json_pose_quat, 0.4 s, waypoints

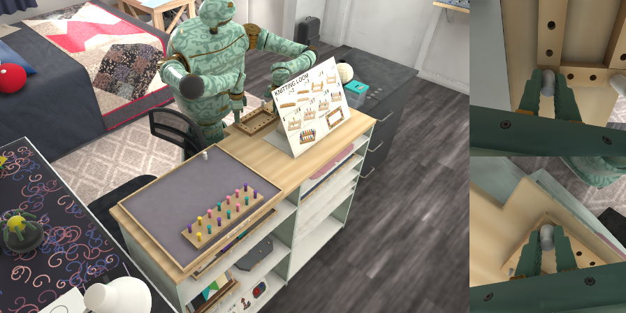R 333 -72 41, 0 1 -100, -81 59 0, 16. L 419 109 39, -1 0 -100, -99 14 0, 17. Base. Camera 1347 -1003 1050, -55 50 -67, 68 73 -2
{"right": {"position": [0.333, -0.072, 0.041], "rotation": [0.002, -0.453, 0.891, 0.003], "gripper": 0.016}, "left": {"position": [0.419, 0.109, 0.039], "rotation": [0.003, 0.654, -0.756, -0.001], "gripper": 0.017}, "base": [0.000, 0.000, 0.000]}

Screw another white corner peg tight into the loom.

{"right": {"position": [0.332, -0.071, 0.040], "rotation": [0.002, -0.456, 0.890, 0.006], "gripper": 0.031}, "left": {"position": [0.418, 0.110, 0.040], "rotation": [0.002, 0.655, -0.755, -0.001], "gripper": 0.027}}
